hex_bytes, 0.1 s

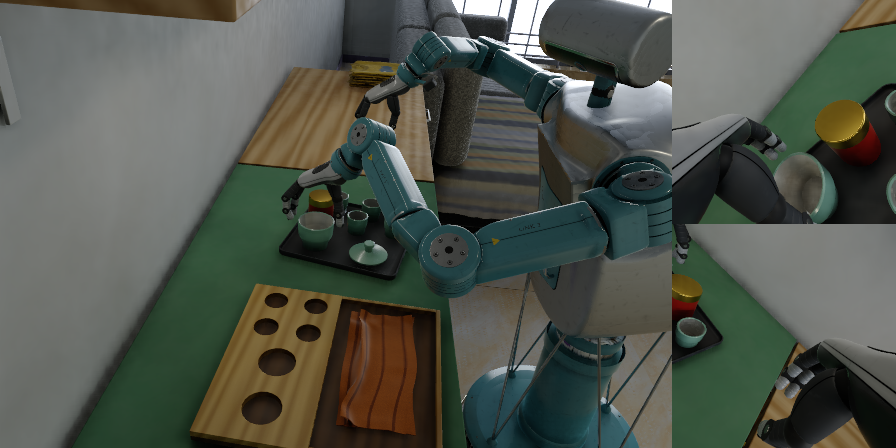R 133 509 1280, 0 100 0, -100 0 10, 39, tips 15 20 125, 21 74 125, 4 74 125. L -7 584 977, 0 100 0, 96 0 -29, 88, tips 15 5 125, 21 -98 125, 4 -98 126. Base. Camera 659, 3 52 85, 100 -6 0

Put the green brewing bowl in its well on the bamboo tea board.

80080080080080080097F8008008008008008008008008007FE80085A800800800144800800800800800800800800800800800800
